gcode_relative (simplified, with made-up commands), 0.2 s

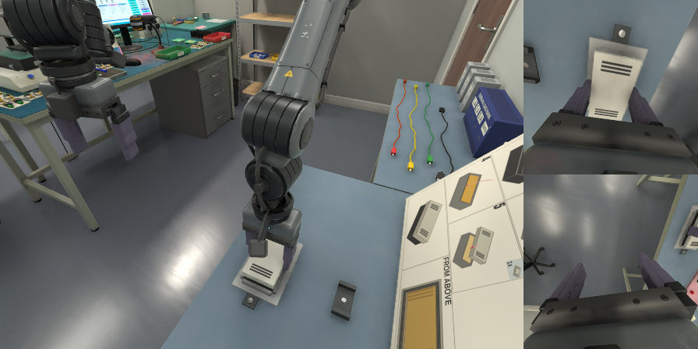R 503 48 230, 0 0 -100, 0 100 0, 94. L 537 365 40, 0 0 -100, -26 -97 0, 65. Base. Camera 849 402 493, -77 -14 -62, -18 98 1

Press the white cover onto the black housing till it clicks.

T2 G91 G1 X-0.1 Y0.0 Z0.5 A0.0 B0.0 C0.0 S92.0
